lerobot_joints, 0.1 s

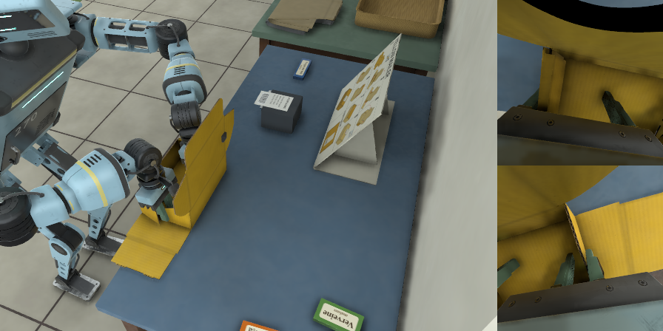R joints 118 27 -91 91 77 -84 70, 581 -115 812, 17 -1 -98, -8 -100 0, 22. L joints 122 19 -100 82 -98 74 -118, 603 73 795, 18 -3 -98, -5 -100 2, 88. Torso joints 325. Base. Camera 1040 -702 1755, -24 64 -73, 94 35 -1
{"right_j1.pos": 118.2, "right_j2.pos": 27.0, "right_j3.pos": -91.0, "right_j4.pos": 91.4, "right_j5.pos": 76.7, "right_j6.pos": -83.7, "right_j7.pos": 69.6, "right_grip.pos": 20, "left_j1.pos": 122.4, "left_j2.pos": 19.4, "left_j3.pos": -99.8, "left_j4.pos": 82.2, "left_j5.pos": -97.5, "left_j6.pos": 74.1, "left_j7.pos": -117.8, "left_grip.pos": 80, "t1.pos": 324.6, "forward.pos": 0.0, "left.pos": 0.0, "turn_left.pos": 0.0}

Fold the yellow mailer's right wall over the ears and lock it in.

{"right_j1.pos": 123.3, "right_j2.pos": 28.2, "right_j3.pos": -89.6, "right_j4.pos": 93.7, "right_j5.pos": 81.3, "right_j6.pos": -87.2, "right_j7.pos": 70.0, "right_grip.pos": 20, "left_j1.pos": 121.9, "left_j2.pos": 18.3, "left_j3.pos": -100.8, "left_j4.pos": 81.3, "left_j5.pos": -98.2, "left_j6.pos": 74.3, "left_j7.pos": -117.6, "left_grip.pos": 80, "t1.pos": 322.1, "forward.pos": 0.1, "left.pos": -0.1, "turn_left.pos": 0.0}
